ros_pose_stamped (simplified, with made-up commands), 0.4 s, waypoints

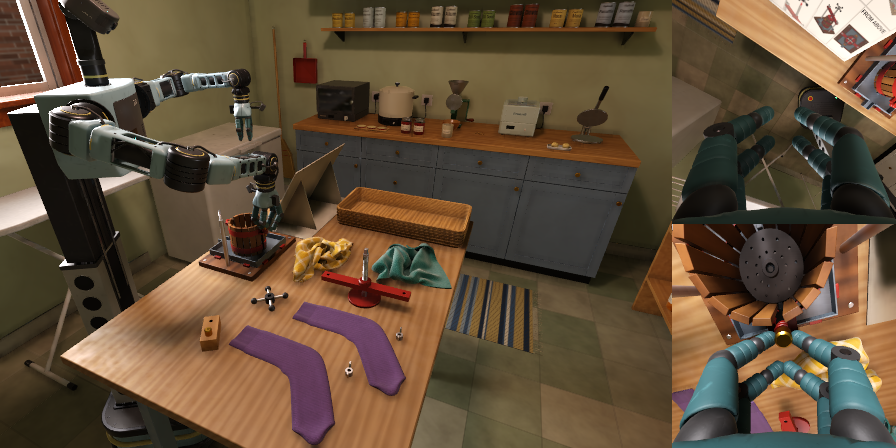R 486 -65 135, -2 2 -100, 74 67 -1, 12, tips 18 -15 130, 19 14 131, -19 5 128, -19 -6 128. L 408 367 328, 0 0 -100, -4 -100 0, 20, tips 18 18 131, 19 -18 131, -19 -18 131, -19 18 131. Base. Camera 543 -1192 725, 13 87 -47, 99 -15 0
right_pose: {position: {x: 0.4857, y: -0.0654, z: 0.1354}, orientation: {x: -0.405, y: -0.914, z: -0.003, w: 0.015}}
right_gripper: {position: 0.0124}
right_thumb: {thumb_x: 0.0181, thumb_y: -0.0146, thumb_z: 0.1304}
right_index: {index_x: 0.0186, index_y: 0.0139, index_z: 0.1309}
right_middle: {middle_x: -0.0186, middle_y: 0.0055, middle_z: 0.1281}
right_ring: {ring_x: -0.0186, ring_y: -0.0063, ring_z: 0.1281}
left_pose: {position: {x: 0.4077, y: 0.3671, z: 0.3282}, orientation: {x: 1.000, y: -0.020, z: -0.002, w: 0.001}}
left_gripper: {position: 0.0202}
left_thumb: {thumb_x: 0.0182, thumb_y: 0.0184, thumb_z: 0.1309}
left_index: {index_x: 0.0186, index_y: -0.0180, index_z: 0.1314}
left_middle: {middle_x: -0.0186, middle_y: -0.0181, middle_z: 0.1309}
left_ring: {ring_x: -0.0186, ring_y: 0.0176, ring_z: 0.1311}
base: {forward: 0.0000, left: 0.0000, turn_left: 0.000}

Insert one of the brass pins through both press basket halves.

right_pose: {position: {x: 0.4855, y: -0.0656, z: 0.1296}, orientation: {x: -0.406, y: -0.914, z: 0.000, w: 0.012}}
right_gripper: {position: 0.0001}
right_thumb: {thumb_x: 0.0182, thumb_y: -0.0051, thumb_z: 0.1270}
right_index: {index_x: 0.0186, index_y: -0.0011, index_z: 0.1243}
right_middle: {middle_x: -0.0186, middle_y: -0.0024, middle_z: 0.1241}
right_ring: {ring_x: -0.0186, ring_y: 0.0021, ring_z: 0.1239}
left_pose: {position: {x: 0.4076, y: 0.3670, z: 0.3283}, orientation: {x: 1.000, y: -0.020, z: -0.002, w: 0.002}}
left_gripper: {position: 0.0206}
left_thumb: {thumb_x: 0.0183, thumb_y: 0.0180, thumb_z: 0.1317}
left_index: {index_x: 0.0186, index_y: -0.0184, index_z: 0.1315}
left_middle: {middle_x: -0.0186, middle_y: -0.0181, middle_z: 0.1314}
left_ring: {ring_x: -0.0186, ring_y: 0.0180, ring_z: 0.1315}
base: {forward: 0.0000, left: -0.0002, turn_left: 0.000}
